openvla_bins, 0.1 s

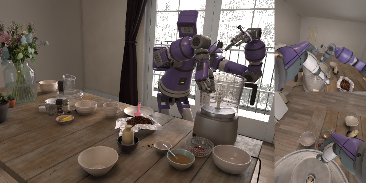R 343 -9 986, 52 80 30, -59 59 -55, 0, tips 15 37 124, 22 50 125, 5 53 126, -12 51 121. L 495 -247 1151, -81 59 1, 12 15 98, 96, tips 15 12 123, 21 -106 124, 4 -106 125, -13 -107 122. Camera 539, 3 -96 -28

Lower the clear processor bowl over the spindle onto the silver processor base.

128 128 128 128 128 128 0 129 128 128 128 128 128 128 128 128 128 128 128 128 128 128 128 128 128 255 128 128 128 128 128 128 128 128 128 128 128 128
